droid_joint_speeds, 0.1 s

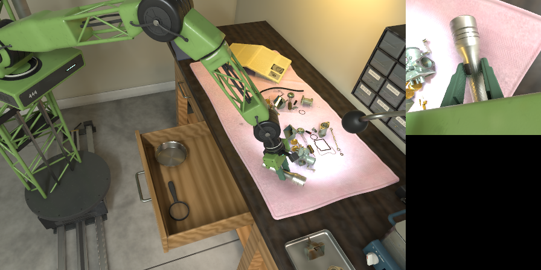R joints -7 67 73 -16 12 -148, 1159 121 205, 49 0 -87, -15 -98 -9, 29. Torso joints 816. Base. Camera 1113 -592 1077, -26 63 -73, 91 42 4

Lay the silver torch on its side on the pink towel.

[0.00, 0.09, -0.07, -0.03, -0.01, 0.03, 1.00, -0.001, 0.000, 0.000, 0.00]
